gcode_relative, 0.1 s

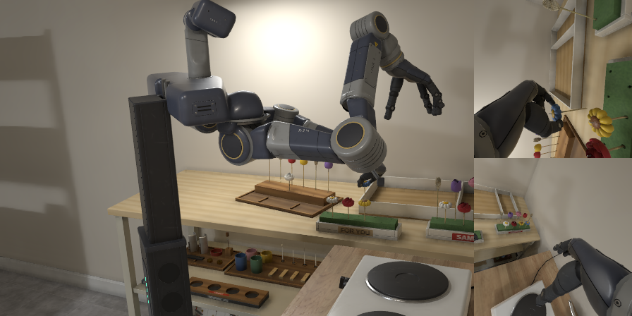R 486 -294 494, 1 1 -100, 100 -8 1, 96, tips 15 -12 123, 21 106 124, 4 106 125, -13 107 122, -28 104 102. L 632 159 164, -5 66 -75, -98 -16 -8, 22, tips 15 -20 124, 14 -69 125, 6 -45 63, -10 -43 56, -22 -42 50. Base. Camera -286 -1393 743, 27 93 -25, 95 -30 -7

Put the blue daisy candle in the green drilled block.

T2 G91 G1 X7.3 Y-23.6 Z-0.4 A0.0 B0.0 C0.5 S6.6
